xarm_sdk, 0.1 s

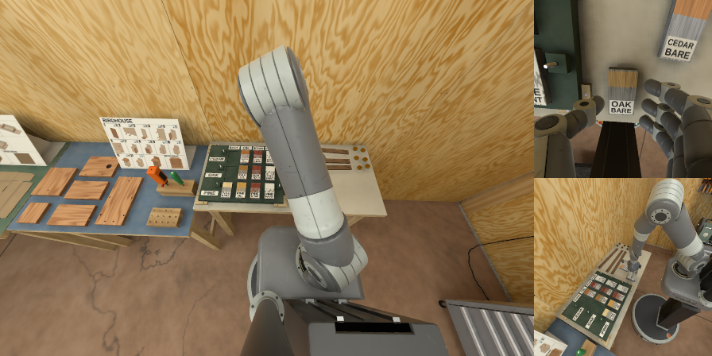R 392 -2 66, 0 0 -100, 1 -100 0, 53, tips 0 -39 175, 30 38 179, 0 38 178, -30 37 178. Base. Camera 7 157 879, 50 1 -87, 1 -100 0
arm.set_servo_cartesian([391.9, -1.7, 65.6, 179.8, 0.2, 0.8])
arm.set_gripper_position(297)
arm.move_thumb(0.0, -39.0, 175.5)
arm.move_index(30.3, 37.5, 178.6)
arm.move_middle(0.0, 37.6, 177.7)
arm.move_ring(-30.3, 37.4, 177.8)
base.move(0.0, 0.0, 0.0)

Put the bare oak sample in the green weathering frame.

arm.set_servo_cartesian([390.4, -0.7, 59.0, 179.8, 0.1, 0.7])
arm.set_gripper_position(301)
arm.move_thumb(0.0, -39.3, 175.5)
arm.move_index(30.3, 37.4, 178.7)
arm.move_middle(0.0, 37.3, 177.8)
arm.move_ring(-30.3, 37.8, 177.8)
